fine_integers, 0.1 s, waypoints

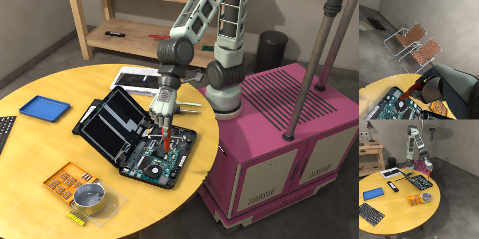R 684 282 945, 5 7 -100, 67 74 9, 3, tips 14 33 104, 16 62 108, 5 34 54, -8 32 49, -18 32 45. Camera 917 862 1523, -32 -68 -66, -91 42 0
68416,28186,94465,11244,29107,1341,275,1369,3268,10399,1594,6179,10786,491,3428,5391,-808,3179,4944,-1760,3200,4543

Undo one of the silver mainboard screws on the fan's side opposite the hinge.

68926,28098,94331,2061,30599,1316,0,1480,4480,9948,1622,4766,10547,491,3429,5387,-831,3166,4973,-1793,3200,4631
